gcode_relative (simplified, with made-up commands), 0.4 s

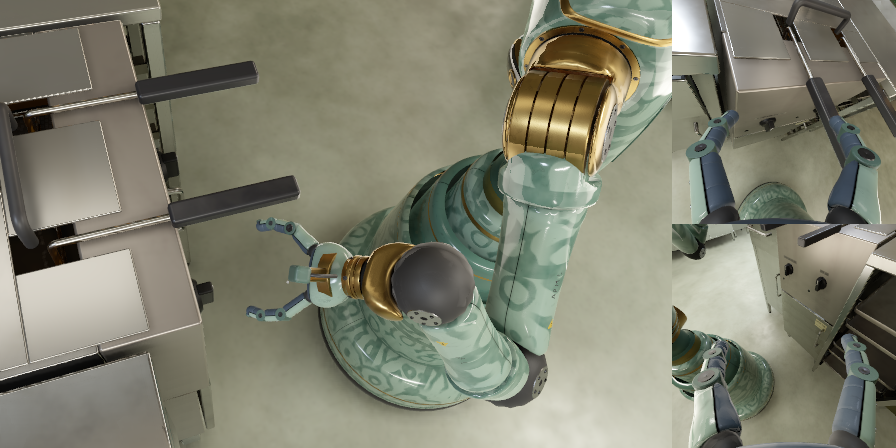R 372 -105 927, -10 88 -47, 99 12 1, 83, tips 0 -49 96, 0 49 97. L 253 417 937, 82 13 -56, 37 -87 33, 70, tips 0 41 97, 0 -40 97. Camera 172 623 1514, 6 -44 -89, -89 -43 15

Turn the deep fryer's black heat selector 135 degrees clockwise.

T1 G91 G1 X0.1 Y0.2 Z0.0
T2 G91 G1 X-35.4 Y24.4 Z-50.2 A10.9 B20.3 C-15.7 S45.1
T2 M100 (thumb) 0.0 -6.6 0.4
T2 M100 (index) 0.0 13.4 0.5
